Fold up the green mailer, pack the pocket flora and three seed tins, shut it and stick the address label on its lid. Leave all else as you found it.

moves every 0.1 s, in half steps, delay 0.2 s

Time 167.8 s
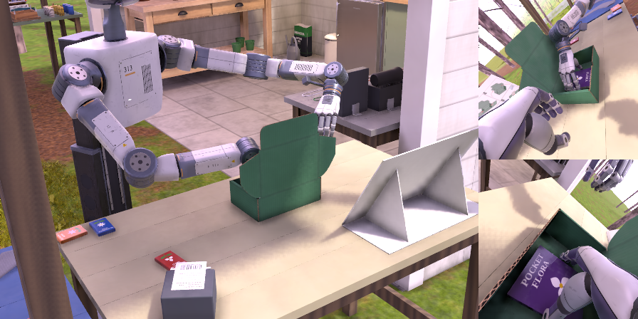C524 R516716666502600501584498554096t515481620i521609623m504612622r487613619l472609599e417669628 L557682710495599488538513591036t515478624i521428625m504427625r487427622l473425609e506638781

hold
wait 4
R500482500
R498450501
R498416501e510468475
R499396502
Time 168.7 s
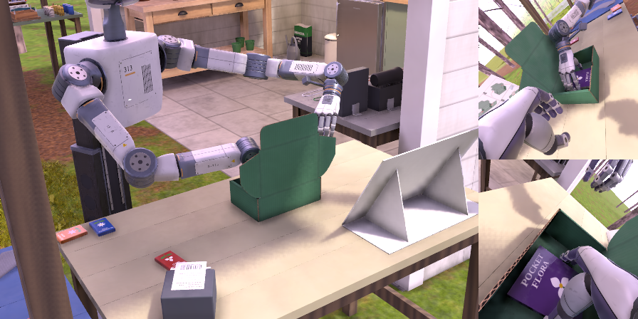C524 R516715666502600501584498554096t515482619i521608623m504612622r487613619l472610598e418669628 L558682710495599488538513591036t515478624i521428625m504427625r487427622l473425609e506638781

R499396502
R499410502
R501438502
R501470502
R500494500
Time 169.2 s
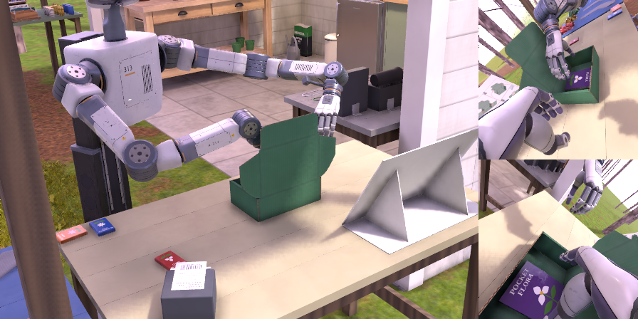C524 R516692666502600501584497553096t515481619i521608623m504612622r487613619l472610598e420660622 L557682710495599488538513591036t515478624i521428625m504427625r487427622l473425609e506638781

hold
hold
R500500500
R496500499t500504503i500493502m500495503r500494503l500491506
R478502485
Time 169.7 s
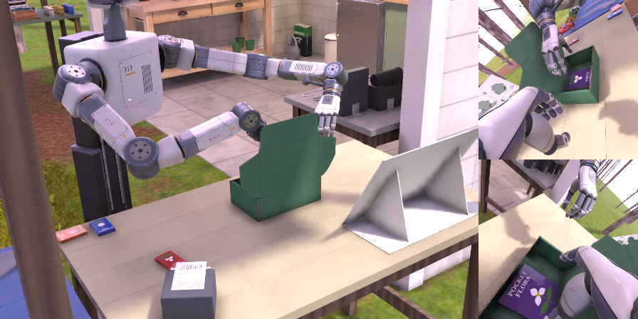C524 R516688666502600501584498554096t515481619i521608623m504612622r487613619l472610598e421659622 L557682710495599488538513591036t515478624i521428625m504427625r487427622l473425609e506638781

R453504471t500506503i500494501m500495502r500494502
R431506456499500502500t500507503m500494501r500494501l500496502
R419508451t500506502m500495500r500495500l500496502
R418514449499500502500t500505501m500494500r500495500
R421524452t500506501i501504498m500495500r500496500l500502499
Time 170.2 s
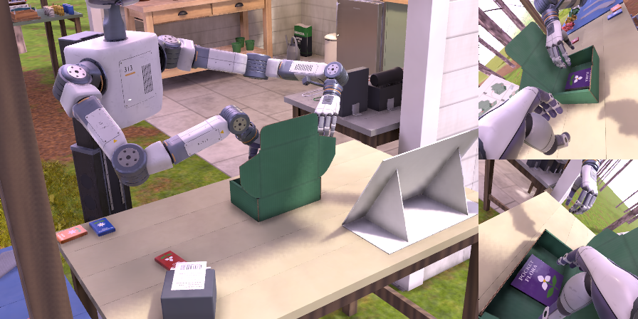C524 R505689660502600501584498554096t515489623i520595627m504605625r487604622l472600605e414661616 L558682710495599488538513591036t515478624i521428625m504427625r487427622l473425609e506638781

R443544465t500506500i501504498m500494500r500495500l500501500
R465564478t500505500i501509498m500494500r500495500l500499501
R485568490501500502500t500505500m500495500r500495500
R495560497t500505500i500507498m500494500r500495500l500496502
R500534500t500505500m500495500r500495500
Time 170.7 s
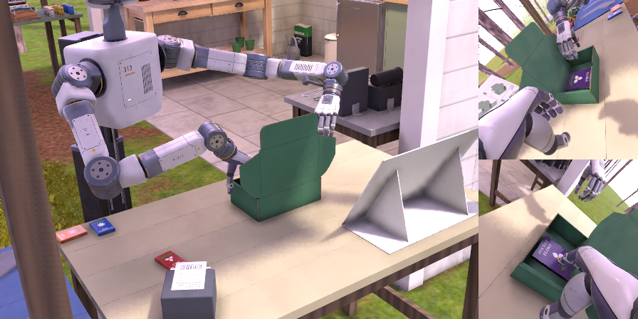C524 R491697651501600500585499553084t515497624i521597627m504596625r487597622l472599605e396666608 L557682710495599488538513591036t515478624i521428625m504427625r487427622l473425609e506638781

R500514500t500505500m500495500r500495500
Rt499505500m500495500r500495500l500496502
Rt499505500m500495500r500495500l500496502
R500500500t500505500m500495500r500495500l500496502
Rt500504500m500495500r500495500l500496501
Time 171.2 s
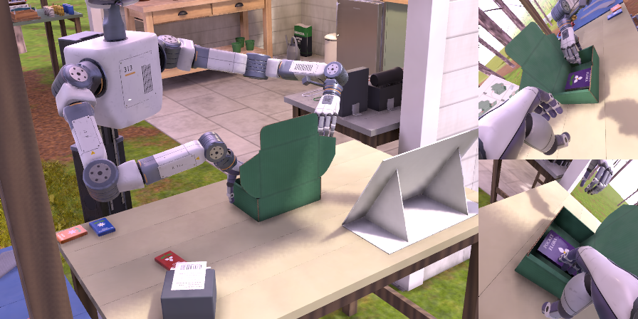C524 R490706650500600500585500553076t515505624i521602625m504588625r487589622l472595607e394669609 L557682710495599488538513591036t515478624i521428625m504427625r487427622l473425609e506638781

Rt500504500m500495500r500495500l500495501
Rt500504500m500495500r500495500l500494500
Rt500504500m500495500r500495500l500495500
Rt500503500m500495500r500495500l500496500
Rt500503500m500495500r500495500l500495500
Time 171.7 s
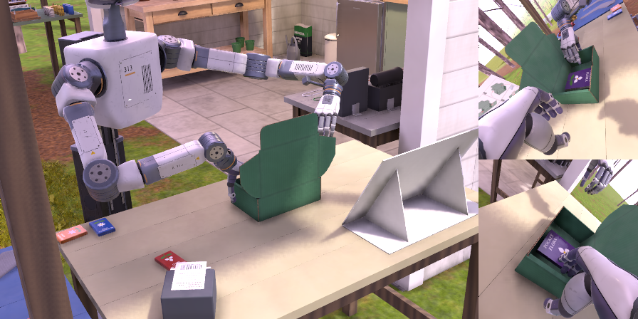C524 R490706650500600500585500553065t515511624i521602625m504581625r487581622l472586609e394669609 L557682710495599488538513591036t515478624i521428625m504427625r487427622l473425609e506638781

Rt500503500m500495500r500495500l500495500
Rt500503500m500496500r500495500l500495500
Rt500498500m500496500r500495500l500495500
Rm500496500r500495500l500495500
Rm500496500r500495500l500495500
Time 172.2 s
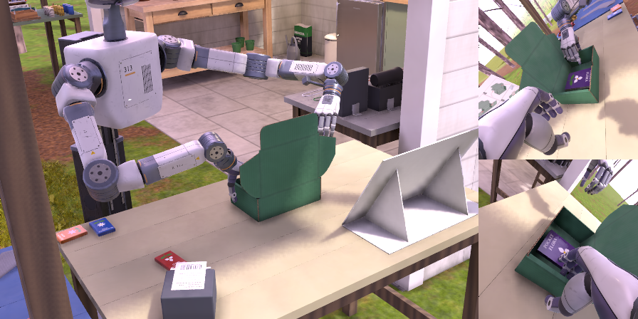C524 R490706650500600500585500553056t515516624i521602625m504572625r487572622l472578609e394669609 L557682710495599488538513591036t515478624i521428625m504427625r487427622l473425609e506638781

Rm500496500r500495500l500495500
Rm500496500r500495500l500495500
Rm500496500r500495500l500495500
Rm500496500r500495500l500495500
Rm500496500r500495500l500495500
